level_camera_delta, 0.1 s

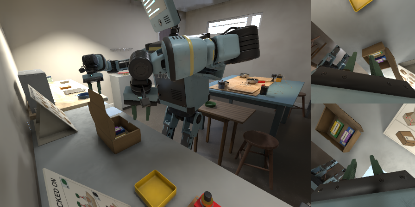R -385 243 850, 12 94 -33, -99 13 -1, 40. L -64 239 488, -9 95 29, -100 -9 -1, 37. Base. Camera 455, -1 36 93, 100 4 0

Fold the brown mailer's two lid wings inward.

R493500473485467500500 L471498496512468498500 B500500500
